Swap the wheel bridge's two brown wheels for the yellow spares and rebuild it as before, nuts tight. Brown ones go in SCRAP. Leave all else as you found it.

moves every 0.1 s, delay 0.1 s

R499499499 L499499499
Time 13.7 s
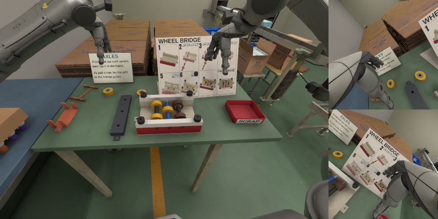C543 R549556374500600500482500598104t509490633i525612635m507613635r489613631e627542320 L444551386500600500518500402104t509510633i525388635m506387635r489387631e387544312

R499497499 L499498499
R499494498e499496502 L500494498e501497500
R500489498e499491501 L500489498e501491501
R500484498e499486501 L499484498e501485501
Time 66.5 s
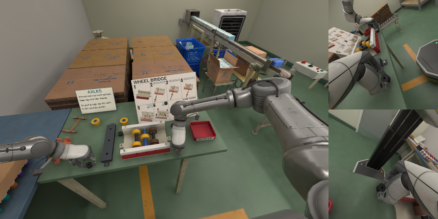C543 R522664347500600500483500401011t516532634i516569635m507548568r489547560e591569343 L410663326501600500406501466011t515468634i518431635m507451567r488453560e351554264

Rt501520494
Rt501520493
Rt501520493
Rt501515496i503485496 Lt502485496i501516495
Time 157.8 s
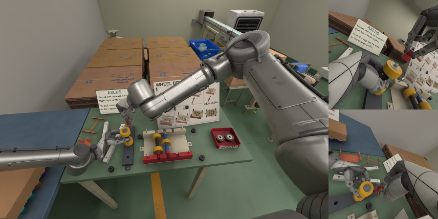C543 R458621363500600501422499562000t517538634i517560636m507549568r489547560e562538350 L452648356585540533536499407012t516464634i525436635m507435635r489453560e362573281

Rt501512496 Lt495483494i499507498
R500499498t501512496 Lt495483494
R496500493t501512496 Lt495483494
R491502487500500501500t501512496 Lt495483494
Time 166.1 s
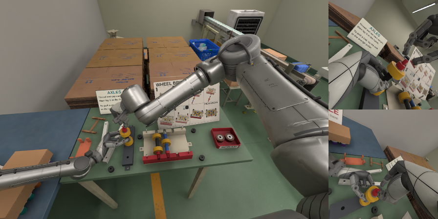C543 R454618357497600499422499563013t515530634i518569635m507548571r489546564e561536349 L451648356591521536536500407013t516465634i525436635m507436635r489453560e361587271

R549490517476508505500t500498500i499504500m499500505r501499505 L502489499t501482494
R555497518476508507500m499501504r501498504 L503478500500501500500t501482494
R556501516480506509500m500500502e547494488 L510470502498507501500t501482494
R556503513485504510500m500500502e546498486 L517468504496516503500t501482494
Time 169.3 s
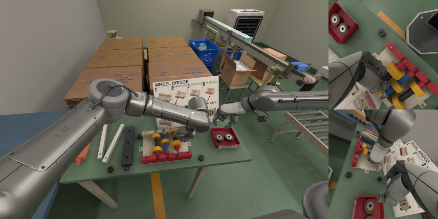C543 R573630361500600500408500540019t515526634i516576635m507547580r490543571e643536292 L516649356426567509433426498013t516465634i526436636m507436635r489453560e460562327

Lt502482494
Lt502482494
L499499498t502482494
R498499498 L498499497t502482494
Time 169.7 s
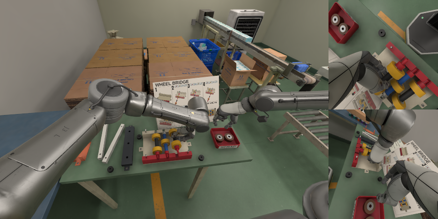C543 R573630361500600500408500540019t515526634i516576635m507547580r490543571e643536292 L516649356426567508433426498013t516465634i525436636m507436635r489453560e460562327

Lt502482494
Lt502482494
Lt502482494
Lt502482494
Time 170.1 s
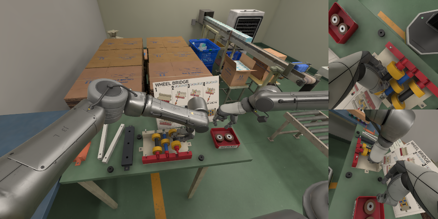C543 R573630361500600500408500540019t515526634i516576635m507547580r490543571e643536292 L516649356426567508433426498013t516465634i525436636m507436635r489453560e460562327

L499500499t502482494
L499503498501501500500t502482494
L499505498t502482494
L499505499t502482494
L499503500t502482494
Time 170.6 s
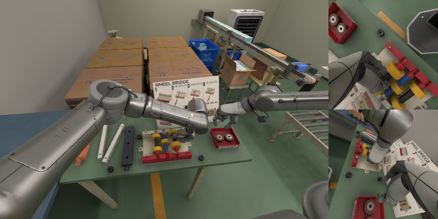C543 R573630361500600500408500540019t515526634i516576635m507547580r490543571e643536292 L516651356426567509433426498013t516465634i525436636m507436635r489453560e460564327

L499501501t502482494
L499502502502501501500t502482494e503510498
L499506500506501501500t502482494e501514498
L499509497507500501500t502482494e499515497
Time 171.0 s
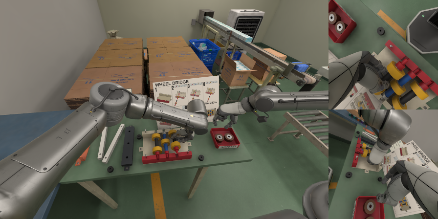C543 R573630361500600500408500540019t515526634i516576635m507547580r490543571e643536292 L516653357426566511433426496013t516465634i525436636m507436635r489453560e460567327

L499509496505500500500t502482494e499515497
L500507496503500500500t502482494e501512497
L500503498t502482494
Lt502482494
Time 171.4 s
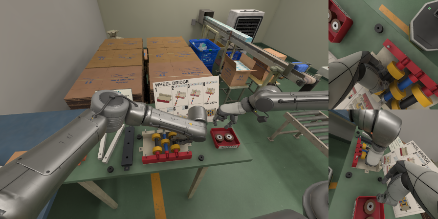C543 R573630361500600500408500540019t515526634i516576635m507547580r490543571e643536292 L516657356425565516434426491013t516465634i525436636m507436635r489453560e459572326

Lt502482494
Lt502482494
Lt502482494
Lt502482494
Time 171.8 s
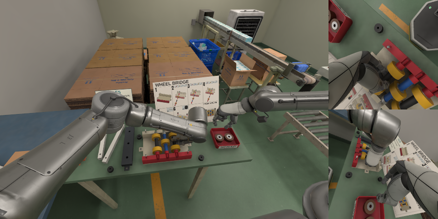C543 R573630361500600500408500540019t515526634i516576635m507547580r490543571e643536293 L516657356425565516434426491013t516465634i525436636m507436635r489453560e459572326

L499498499t502482494
Lt502482494
Lt502482494
Lt502482494
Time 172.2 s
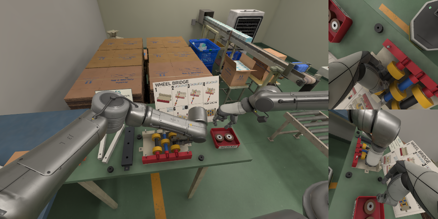C543 R573630361500600500408500540019t515526634i516576635m507547580r490543571e643536292 L516657356425565516434426491013t516465634i525436636m507436635r489453560e459572326

Lt502482494
L499499499t502485495i499509497m499507497
Lt501494499i500503499m500503499
Lt500501500i500499500m500499500
hold
Li499499500m500499500
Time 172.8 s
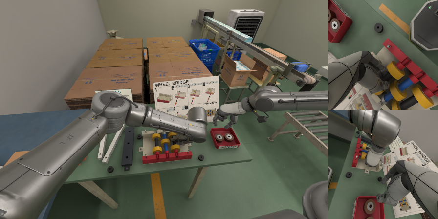C543 R573630361500600500408500540019t515526634i516576635m507547580r490543571e643536293 L516657357425565516434426491016t516467634i526435636m507434636r489453560e459572326

Lt500501500m500499500
Lt500502500i500498500m500497500
Lt499505500i500494500m500495500r500501503
Lt499503500r500502506
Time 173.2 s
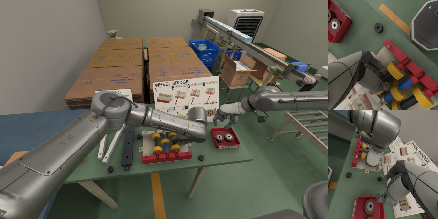C543 R573630361500600500408500540019t515526634i516576635m507547580r490543571e643536293 L516657357425565516434426491022t515469634i525432636m507431636r489454561e459572326

Lt500501500i500497500r500503507
L499498498r500502506
L505493499r500501505
L512487500
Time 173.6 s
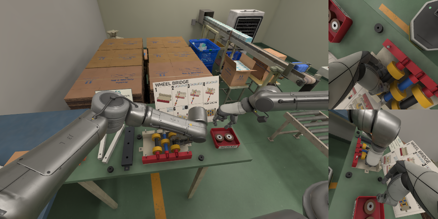C543 R573630361500600500408500540019t515526634i516576635m507547580r490543571e643536293 L517656357425565516434426491025t515470634i525429636m507429636r489457569e460571326

L519482501
L521477502
L510472501502501498500
L493469501503501495500
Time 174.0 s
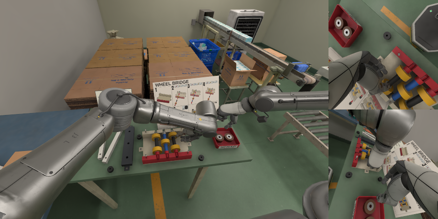C543 R573630361500600500408500540019t515526634i516576635m507547580r490543571e643536293 L524647358426565517433426491025t515470634i525429636m507429636r489457571e464566326

L470472501503502493500
L452478499503504491500e434481510
L443483498503507491500
L442486497502509491500
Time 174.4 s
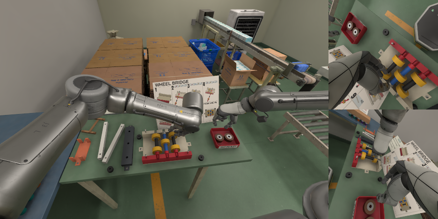C543 R573630361500600500408500540019t515526634i516576635m507547580r490543571e643536292 L508637358437573525423436492025t515470634i525429636m507429636r489457571e438558329

L443490497499510490500
L442492499498510490500
L440494500497510490500
L440497500495510489500
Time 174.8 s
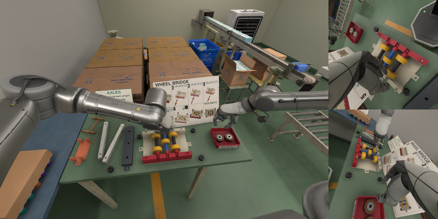C543 R573630361500600500408500540019t515526634i516576635m507547580r490543571e643536292 L484633359453582533414449506025t515470634i525429636m507429636r489457571e405556322

L441500500493509488500
L441502501491508488500
L441505502490505488500e456495468
L442508503489502487500e466499472
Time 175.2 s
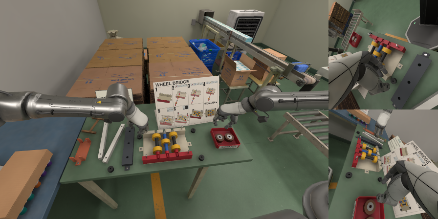C543 R573630361500600500408500540019t515526634i516576635m507547580r490543571e644536293 L460635359473593527408467522025t515470634i525429636m507429636r489457571e381555308

L443511504487498486500
L444513504486495485500
L450520503486493486500
L459528502488491488500
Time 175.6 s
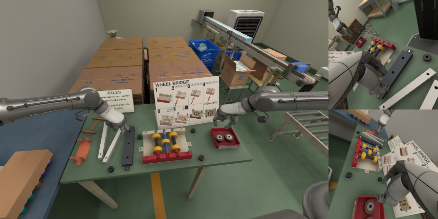C543 R573630361500600500408500540019t515526634i516576635m507547580r490543571e644536293 L437642361494600507402493520025t515470634i525429636m507429636r489457571e370561297

L476531501493494493500
L492530499
L500519498e506509505
L501506499500500501500e504501504
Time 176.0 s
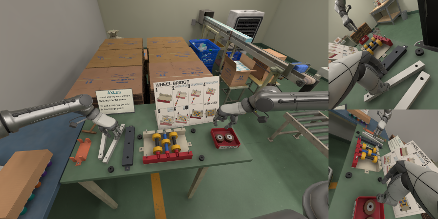C543 R573630361500600500408500540019t515526634i516576635m507547580r490543571e644536292 L431654360501600500401501515025t515470634i525429636m507429636r489457571e371569296

hold
hold
L499508498
L499516499500501500500t499504500i500496500m500496500
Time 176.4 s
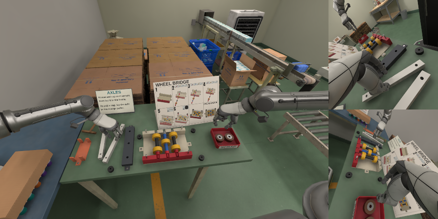C543 R573630361500600500408500540019t515526634i516576635m507547580r490543571e644536293 L431655361500600500401500515025t515470634i525429636m507429636r489457571e371570296

L499516499
L499512499
L500510498
L500508499
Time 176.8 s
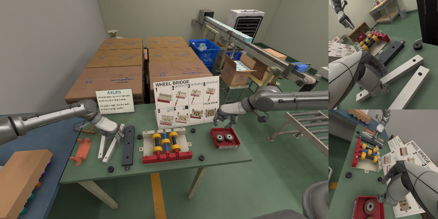C543 R573630361500600500408500540019t515526634i516576635m507547580r490543571e644536292 L431661361500600500401500516033t514474634i525425636m507425636r489457571e373574297

L499504499
hold
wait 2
Lt501495500i500505500m500505500
Lt501493500i500507500m500506500
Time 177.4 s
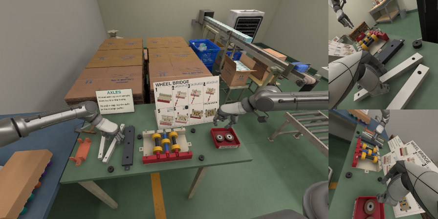C543 R573630361500600500408500540019t515526634i516576635m507547580r490543571e644536292 L431663361500600500401500516033t514474634i525425636m507425636r489457571e373575297

Li500507500m500506500
Lt501495499i500507499m500506499
Lt501495500i500507499m500506499
Lt500501500i500502500m500506500
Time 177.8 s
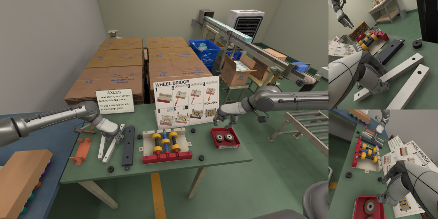C543 R573630361500600500408500540019t515526634i516576635m507547580r490543571e644536292 L431663361500600500401500516018t516468634i526433636m507433636r489457571e373575297

Lt501493498i499503499m500503499
Lt502481494i498508497m499507496r500500497
Lt503470488i498513494m499511493
Lt503469487i498515494m499513493r500500497
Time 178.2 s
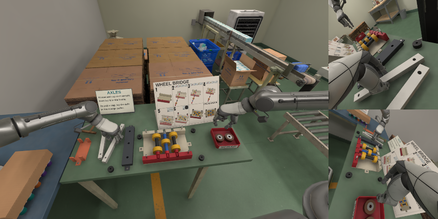C543 R573630361500600500408500540019t515526634i516576635m507547580r490543571e644536292 L431663361500600500401500516016t516467634i525435635m507434635r489456569e373575297

L500491499t503470488i498516494m499514493r500500497
L500475499t503471488r500500497e497485502
L501460499500499500500t503471488r500500497e493477499
L505451499500496500500t503471488r500499497e492473498
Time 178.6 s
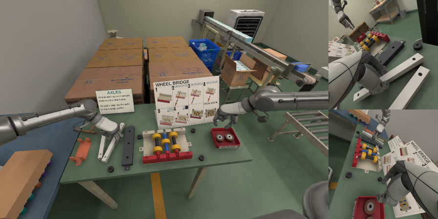C543 R573630361500600500408500540019t515526634i516576635m507547580r490543571e644536292 L431656361500600500401500515015t516465634i526435635m506434635r489456565e371569296

L515453501500489500500t503471488r500499497e494472499
L527461504500480500500t503471488r500499497e497473501
L535474505500473500500t503471488r500499498
L539487506500470500500t503471488
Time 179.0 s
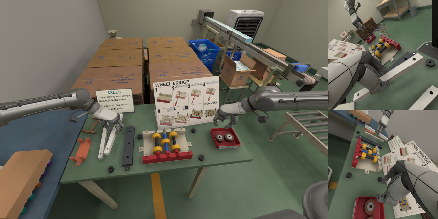C543 R573630361500600500408500540019t515526634i516576635m507547580r490543571e644536293 L440638362499600500400499493015t516465634i526435635m506434635r489455562e369556296

L541495506501469499500t503471488r500498499
L542498505501469499500t503471488e510514510
L542499504501470499500t503471488m500514494e510537507
L541500505501469499500t502471488e516545510
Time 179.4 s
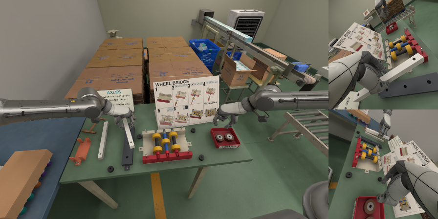C543 R573630361500600500408500540019t515526634i516576635m507547580r490543571e644536293 L457636365499600499414498450015t516465634i526435635m506434635r489453560e372560300

L541500506502468499500t502471488e524546514
L542500506502468500500t502471488e532544518
L542500506502469500500t502471488e539538521
L541500506501469500500t502471488
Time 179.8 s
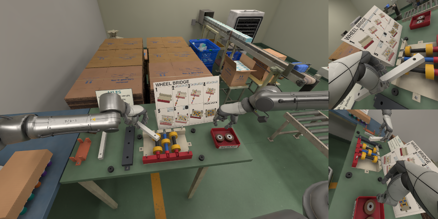C543 R573630361500600500408500540019t515526634i516576635m507547580r490543571e644536292 L475635368500600499446499416015t516465634i527435635m507434635r489453560e385577307

L541500506501469500500t502471488
L540500506501469500500t502471488
L538501505501470501500t502471488
L533504504501474501500t502471488e556514516
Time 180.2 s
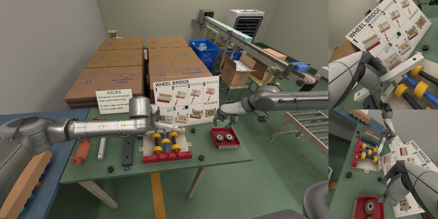C543 R573630361500600500408500540019t515526634i516576635m507547580r490543571e644536292 L493636371501600499490499401015t516465634i527435635m507434635r489453560e408588316

L523507502501482501500t502471488e541510509
L510510500t502471488e521508503
L501509499500498500500t503471488
Lt503471488m499515493
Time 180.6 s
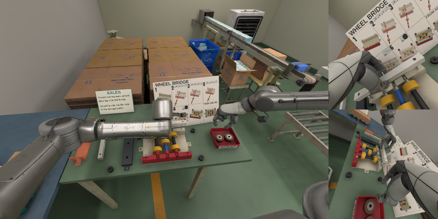C543 R573630361500600500408500540019t515526634i516576635m507547580r490543571e643536292 L501639372500600500511500401015t516465634i527435635m507434635r489453560e418591318

Lt503471488
Lt503471488
Lt503471488
Lt503471488
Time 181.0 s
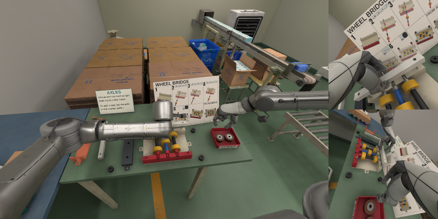C543 R573630361500600500408500540019t515526634i516576635m507547580r490543571e644536292 L501640372500600500511500401015t516465634i527435635m508434635r489453560e419591318

Lt503471488
L498501499501499500500t503471488
L498504499500497500500t503471488
L499505499500497500500t503471488
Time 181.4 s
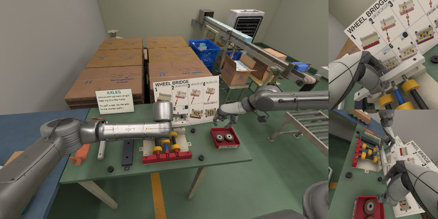C543 R573630361500600500408500540019t515526634i516576635m507547580r490543571e644536292 L501641373500600500513500401015t516465634i527435635m508434635r489453560e419592318

L500504499t503471488
L500504499t503471488
L499504499t503471488
L499504499t503471488
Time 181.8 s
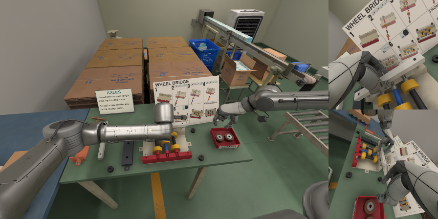C543 R573630361500600500408500540019t515526634i516576635m507547580r490543571e643536292 L501643373500600500515500401015t516465634i527435635m508434635r489453560e420593317

L499504499t503471488
L500504499t503471488
L500505499t503471488
L499505498t503471488
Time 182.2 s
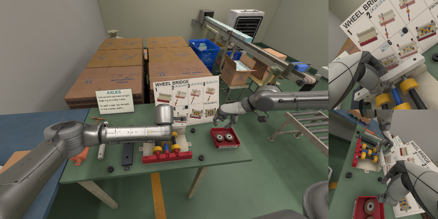C543 R573630361500600500408500540019t515526634i516576635m507547580r490543571e644536292 L501646373500600500514500401015t516465634i527435635m508434635r489453560e420595317

L499503498t503471488
Lt503471488
L499499499t503471488i496517494
Lt503471488
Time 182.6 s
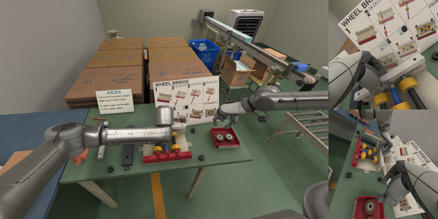C543 R573630361500600500408500540019t515526634i516576635m507547580r490543571e644536292 L501647373500600500514500401015t516465634i526435635m508434635r489453560e420595317

Lt503471488
L499501499t503471488
L499506500t503471488
L499508501t503471488
